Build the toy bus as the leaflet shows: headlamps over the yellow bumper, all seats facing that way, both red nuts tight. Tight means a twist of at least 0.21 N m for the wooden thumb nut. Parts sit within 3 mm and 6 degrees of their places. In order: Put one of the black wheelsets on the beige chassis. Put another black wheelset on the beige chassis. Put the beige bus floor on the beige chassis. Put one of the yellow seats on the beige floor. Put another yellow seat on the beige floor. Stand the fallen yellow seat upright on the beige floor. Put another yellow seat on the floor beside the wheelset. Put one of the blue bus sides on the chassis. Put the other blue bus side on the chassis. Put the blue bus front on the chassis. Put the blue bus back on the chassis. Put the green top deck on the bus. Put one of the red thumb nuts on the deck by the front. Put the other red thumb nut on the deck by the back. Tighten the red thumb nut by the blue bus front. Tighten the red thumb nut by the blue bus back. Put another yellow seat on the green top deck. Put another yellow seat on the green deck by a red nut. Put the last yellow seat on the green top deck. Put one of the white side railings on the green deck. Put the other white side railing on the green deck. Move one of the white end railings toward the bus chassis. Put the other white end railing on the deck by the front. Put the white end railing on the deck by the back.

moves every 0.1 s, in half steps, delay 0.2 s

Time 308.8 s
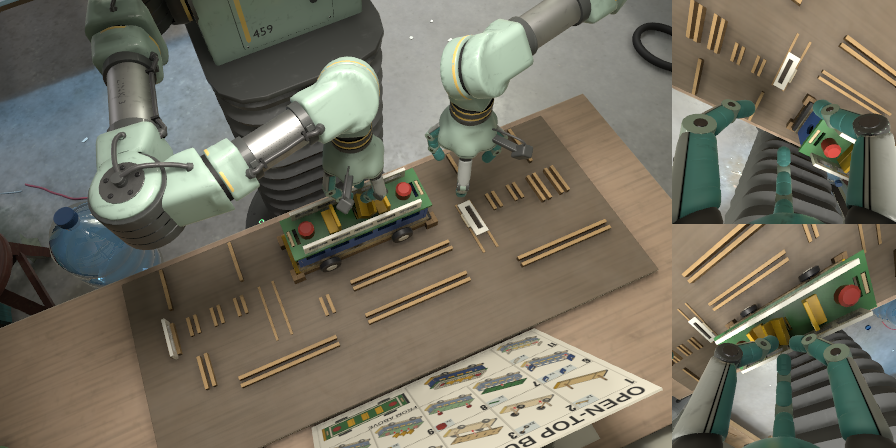C563 R490682356500600500421500561016t500484647i514508647m486508647e428625324 L535686368505600500485500401074t500546647i539477646m461477647e587615411

R503502502503504500500
R510506500504508501500
R516508499508512503500
R520512500508514503500
R523514500509514504500
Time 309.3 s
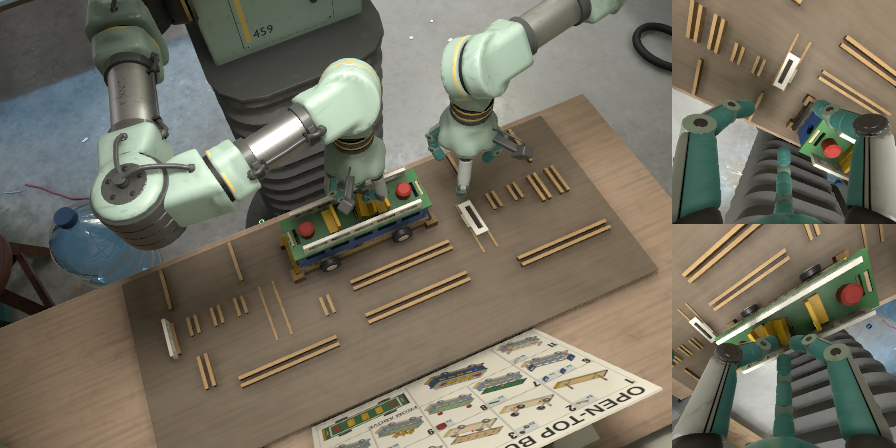C563 R491682356500600501422500562016t500484647i514508647m486508647e429626324 L535686368505600500485500401074t500546647i539477646m461477647e587615411

R522514501508514503500
R519516502508512503500
R513518502504510501500
R506520502503508500500
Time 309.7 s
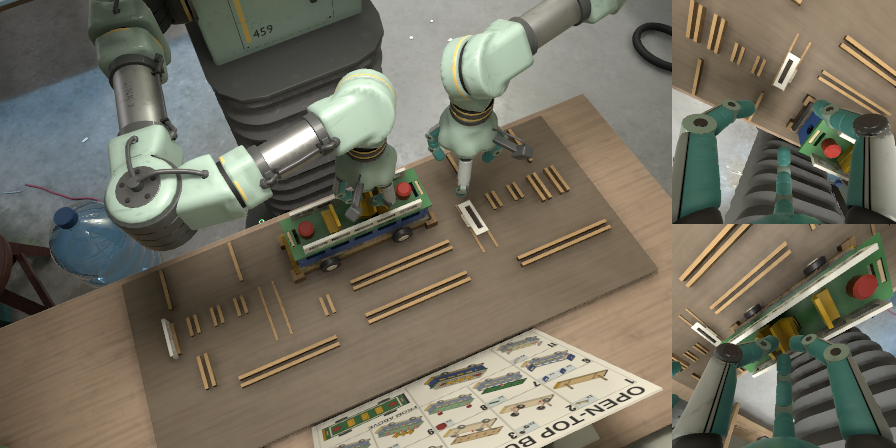C563 R495685356498600505426495568016t500484647i514508647m486508647e432628325 L535686368505600500485500401074t500546647i539477646m461477647e587615411

R503518502
R500512503
R499506502
hold
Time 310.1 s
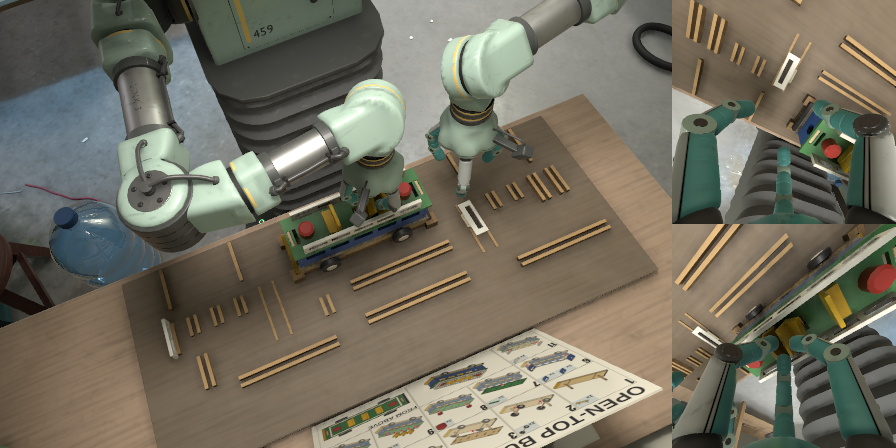C563 R497688356498600508430493571016t500484647i514508647m486508647e433631326 L535686368505600500485500401074t500546647i539477646m461477647e587615411

hold
hold
hold
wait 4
R496500502499502502500
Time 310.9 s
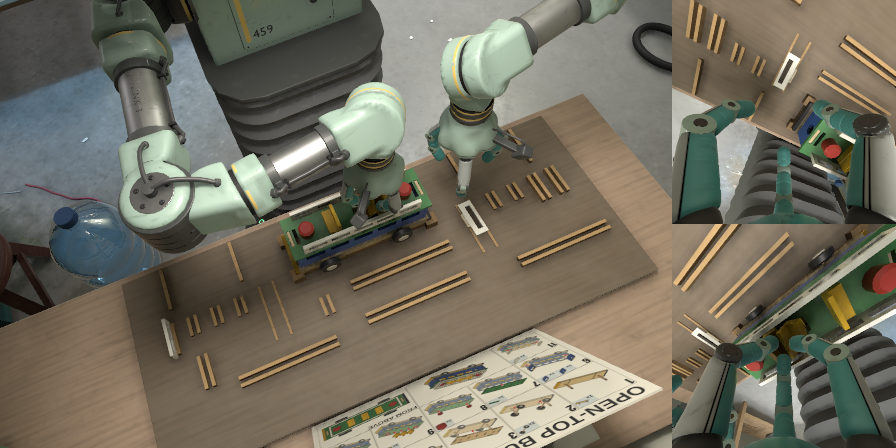C563 R497689356498600508430493571016t500484647i514508647m486508647e433632326 L535686368505600500485500401074t500546647i539477646m461477647e587615411

R497504500
R497506500
R497506500
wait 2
R494500501500494500500
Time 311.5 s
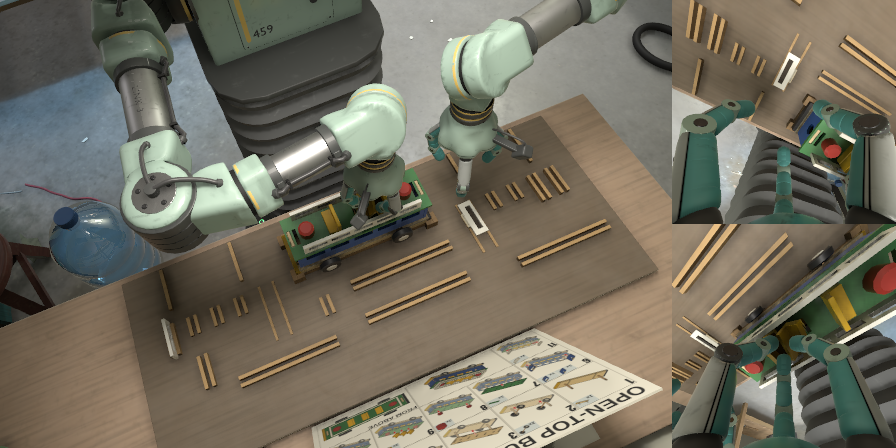C563 R497690356497600507431493572016t500484647i514508647m486508647e434632326 L535686368505600500485500401074t500546647i539477646m461477647e587615411

R493498500500490500500
R490498497501484498500
R490498497501482498500
R490498497501482498500
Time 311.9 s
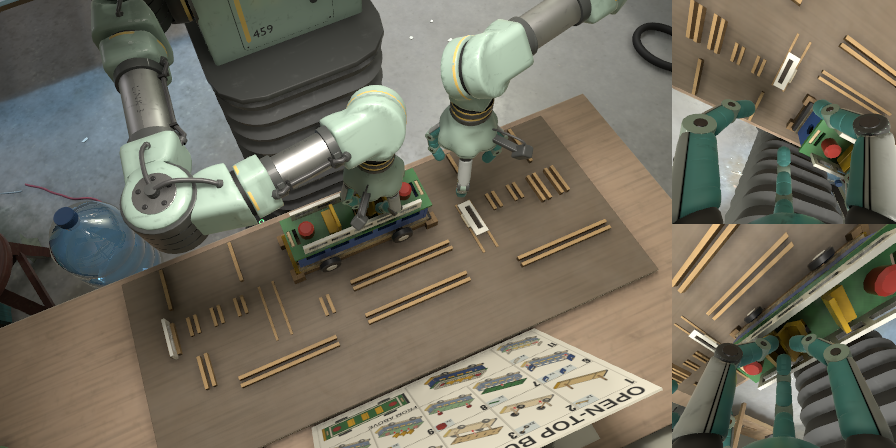C563 R497690356497600507429493570016t500484647i514508647m486508647e434633326 L535686368505600500485500401074t500546647i539477646m461477647e587615411

R491498498501484498500
R491498498
hold
R494498501498498499500
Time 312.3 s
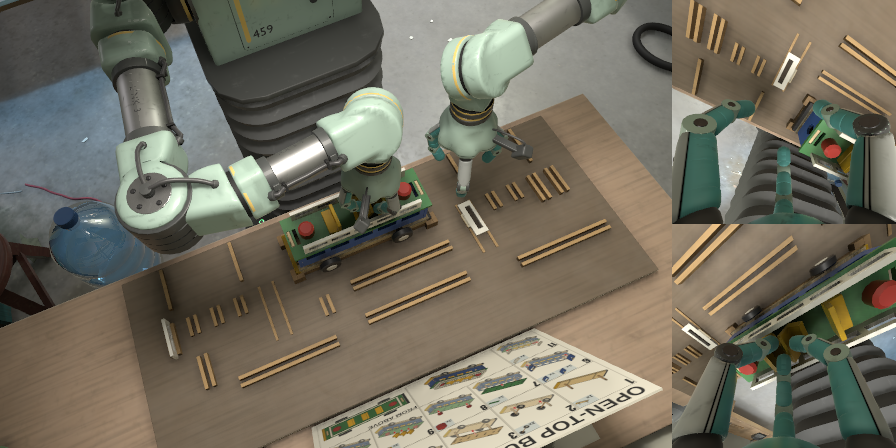C563 R496690355497600508423493563016t500484647i514508647m486508647e432632325 L535686368505600500485500401074t500546647i539477646m461477647e587615411

hold
hold
hold
L506498505
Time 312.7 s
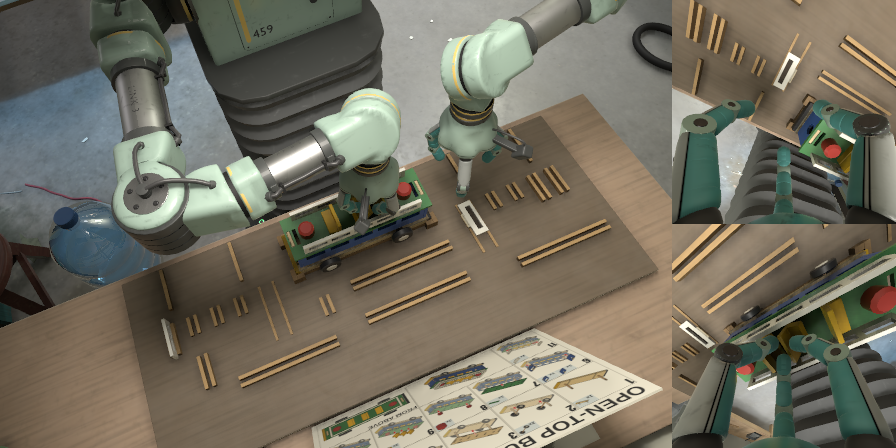C563 R495690355497600507421493561016t500484647i514508647m486508647e432632325 L535686368505600500485500401074t500546647i539477646m461477647e587615411

L520498510
R500496503499500502500 L543498520
R501496506498500506500 L562496527
R504498508494502515500 L570496533
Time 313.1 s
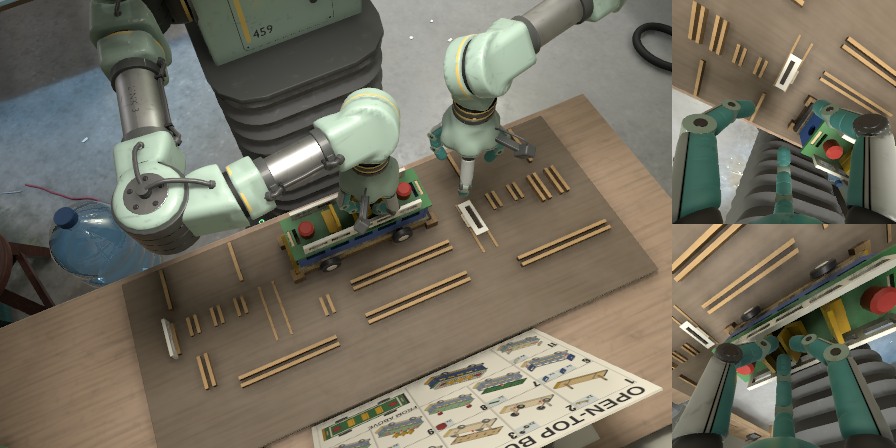C563 R495690355497600507421493561016t500484647i514508647m486508647e432632325 L537686369505600500485500401074t500546647i539477646m461477647e587615412

R503500510492502521500 L569496532
R503504510489504527500 L553498525
R501504508488502529500 L537498518e512496534
R499502504489502527500
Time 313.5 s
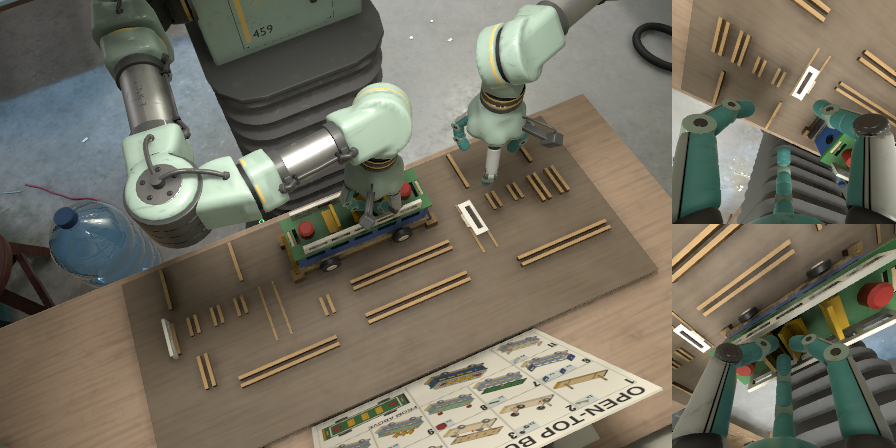C563 R496691356490599504422489562016t500484647i514508647m486508647e436629326 L548686373505600499485500401074t500546647i539477646m461477647e592615422

R498502503490500523500
R494500501494500515500
R492500501
R488498499499498504500e500502500
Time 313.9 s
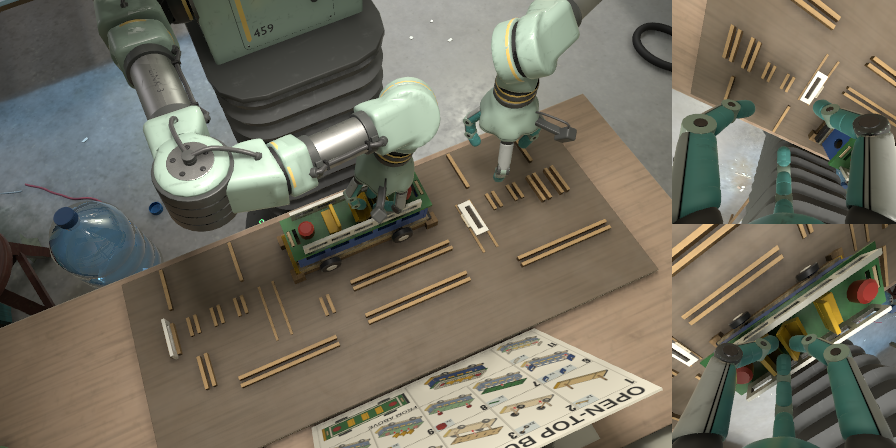C563 R496691356476597499425482564016t500484647i514508647m486508647e445625330 L551686375505600500485500401074t500546647i539477646m461477647e594614427

R487496498499496502500e492504497
R487496498500494500500
R490496497
R491496498500496500500
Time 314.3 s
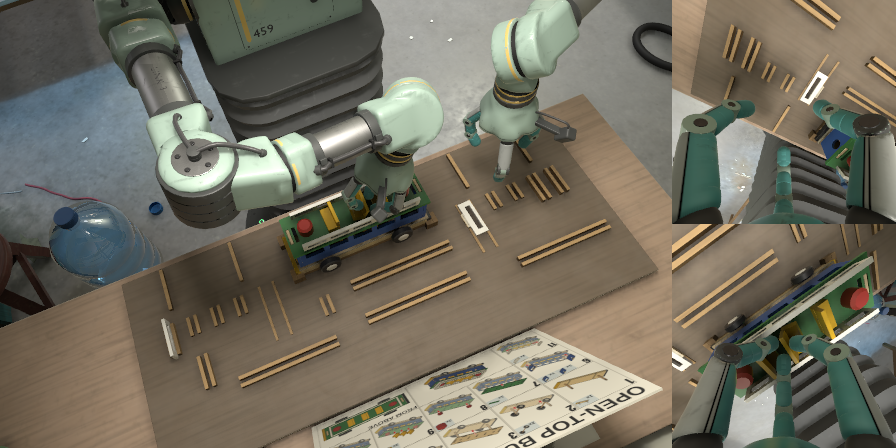C563 R494691356473596498425480563016t500484647i514508647m486508647e446625330 L551686375505600500485500401074t500546647i539477646m461477647e594614427

R494496498500496500500
hold
hold
hold
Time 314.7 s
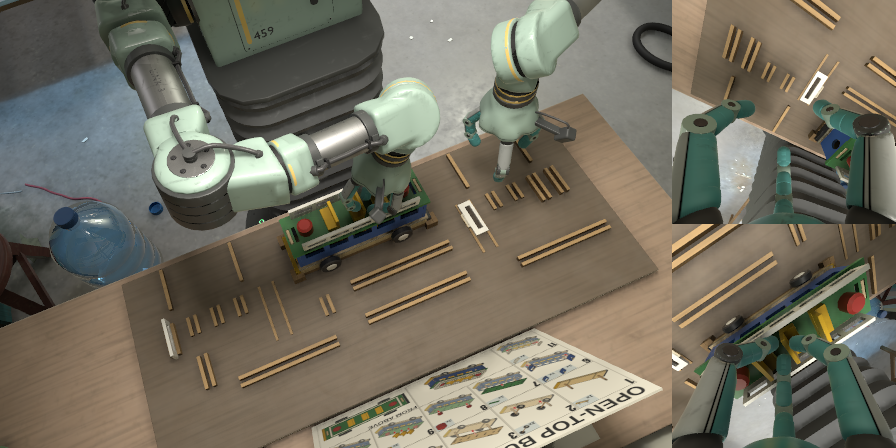C563 R494691356473596497423480561016t500484647i514508647m486508647e445625330 L551686375505600500485500401074t500546647i539477646m461477647e594615427

hold
hold
hold
L494496501
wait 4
